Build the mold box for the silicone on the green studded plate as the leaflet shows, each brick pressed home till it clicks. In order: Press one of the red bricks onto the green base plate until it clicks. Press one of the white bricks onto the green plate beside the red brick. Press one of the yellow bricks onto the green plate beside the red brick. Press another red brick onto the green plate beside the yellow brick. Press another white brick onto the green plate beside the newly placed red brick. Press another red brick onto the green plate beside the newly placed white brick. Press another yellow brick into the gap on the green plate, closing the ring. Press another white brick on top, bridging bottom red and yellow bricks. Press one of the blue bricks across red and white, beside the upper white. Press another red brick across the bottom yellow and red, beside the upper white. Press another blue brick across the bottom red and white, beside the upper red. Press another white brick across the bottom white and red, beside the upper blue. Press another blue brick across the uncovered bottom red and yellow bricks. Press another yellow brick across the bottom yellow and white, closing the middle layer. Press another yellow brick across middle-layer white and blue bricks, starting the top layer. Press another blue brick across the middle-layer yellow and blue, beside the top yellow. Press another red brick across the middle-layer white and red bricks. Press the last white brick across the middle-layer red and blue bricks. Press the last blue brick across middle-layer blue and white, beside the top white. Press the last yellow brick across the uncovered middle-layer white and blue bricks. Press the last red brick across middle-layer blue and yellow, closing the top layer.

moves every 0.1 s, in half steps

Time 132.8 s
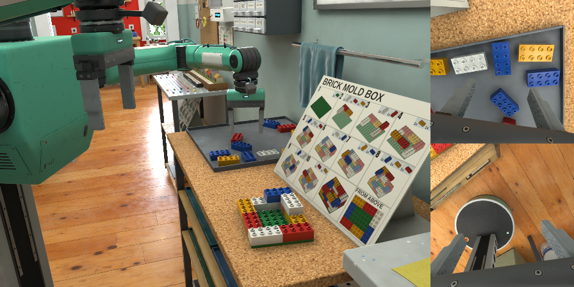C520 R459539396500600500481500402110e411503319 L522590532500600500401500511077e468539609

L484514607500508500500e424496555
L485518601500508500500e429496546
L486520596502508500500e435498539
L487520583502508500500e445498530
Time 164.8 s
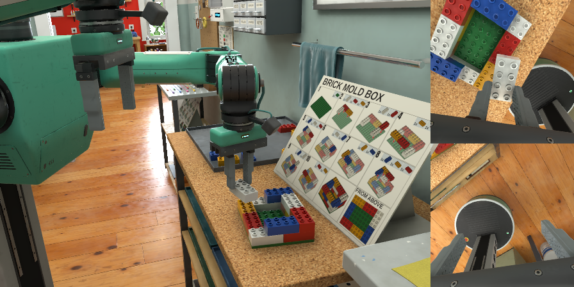C520 R459539396500600500481500402110e411502319 L511589433499600501411500455031e505540525

L522504446498540500500e494502441
L520506460498538500500e494504457
L517506473498532500500e496500468
L511508482499524498500
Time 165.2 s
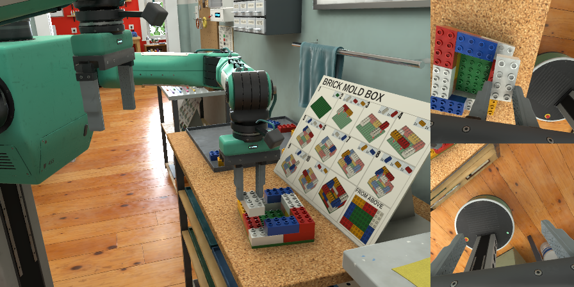C520 R459539396500600500481500402110e411502319 L515590424499600500402499478031e504540515

L506508491499516498500
L501508496500510500500
L500508500
L500508502
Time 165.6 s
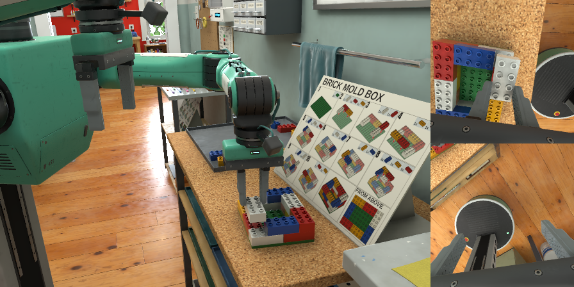C520 R459539396500600500481500402110e411502319 L516593421500600500401500489031e503541513

L500506502
L497504503
L497502503
hold
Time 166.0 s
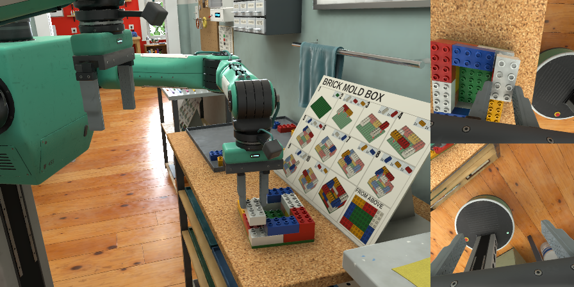C520 R459539396500600500481500402110e411502319 L516594422500600500401500489031e503541514

L500500502
hold
hold
L498498501
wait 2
L497498503
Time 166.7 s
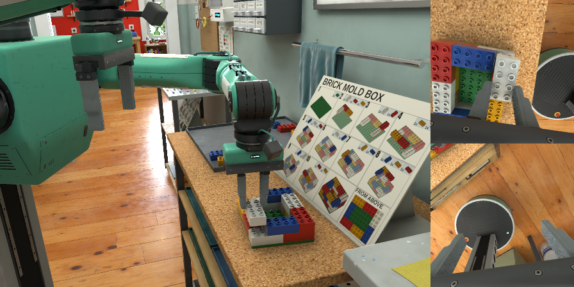C520 R459539396500600500481500402110e411502319 L516594421500600500401500489031e503542514

L497498505
hold
hold
hold
L500506502496500499500
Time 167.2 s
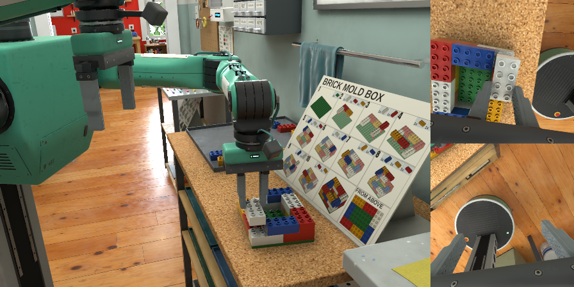C520 R459539396500600500481500402110e411502319 L516594422500600500401500489031e503542514

L500514502492500498500
L501518502
L503518503
L501518502
